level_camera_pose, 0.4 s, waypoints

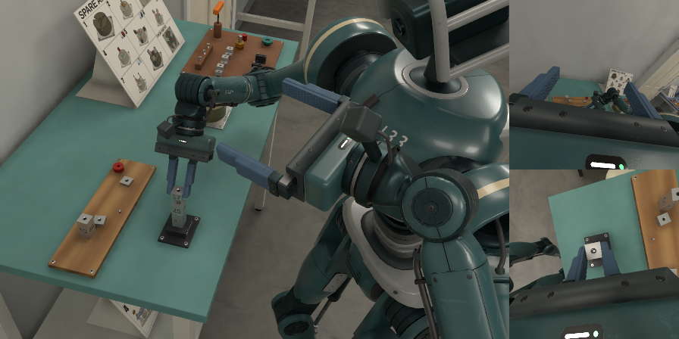R -95 727 711, -11 86 -49, -97 1 23, 24. L 37 330 440, -78 7 62, 59 -23 77, 110. Base. Camera 852, 6 68 73, 100 -9 0
R476682428489586451403501523024 L509582360422507562559477577110 B500500500

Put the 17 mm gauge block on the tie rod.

R476687428489586450403501523018
